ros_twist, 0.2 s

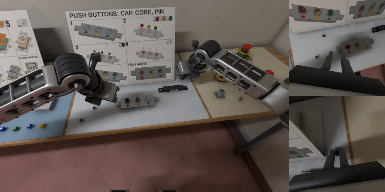R 598 -182 20, 45 10 -89, 21 -98 0, 16. L 424 125 69, 39 -13 -91, -31 -95 0, 27. Base. Head 0 50. Camera 117 0 445, 64 0 -77, 0 -100 0

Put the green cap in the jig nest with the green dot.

right_twist: {linear: {x: 0.000, y: 0.000, z: 0.000}, angular: {x: 0.00, y: 0.00, z: 0.00}}
right_gripper: {position: 0.011}
left_twist: {linear: {x: -0.109, y: 0.193, z: -0.003}, angular: {x: -0.01, y: 0.04, z: 0.33}}
left_gripper: {position: 0.027}
cmd_vel: {linear: {x: 0.000, y: 0.000}, angular: {z: 0.00}}
head: {pan: 0.00, tilt: 0.00}
